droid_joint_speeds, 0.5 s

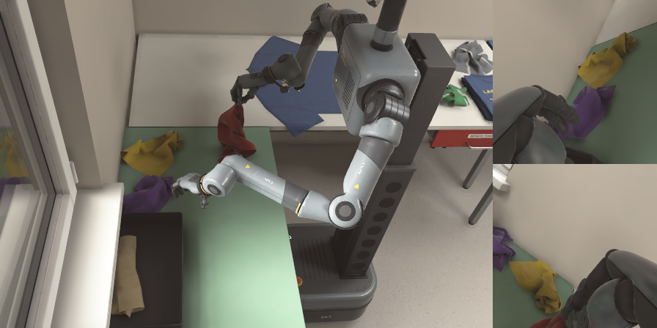R joints -2 72 -46 145 -17 -65 85, 432 -185 1014, 32 1 -95, 95 -2 32, 0, tips 14 41 123, 23 45 123, 6 54 125, -13 48 121. L joints 22 47 -30 100 61 -53 -14, 603 199 936, 7 -6 -100, -70 70 -9, 68, tips 17 -4 124, 27 -89 125, 6 -89 124, -16 -89 121. Torso joints 760. Base. Camera 613 1204 2133, -12 -69 -72, -99 8 8

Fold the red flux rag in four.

[-0.13, -0.75, 0.31, 0.00, -0.10, 0.01, -0.74, 1.00, 0.000, 0.000, 0.000, 0.000, 0.000, 0.000, 0.000, 0.000, 0.000, 0.000, 0.000, 0.000, 0.00, 0.00, 0.00, 0.00, 0.00, 0.00, 0.00, 0.29, 0.000, 0.000, 0.000, 0.000, 0.000, 0.000, 0.000, 0.000, 0.000, 0.000, 0.000, 0.000, 0.000, 0.000, 0.000, 0.000]
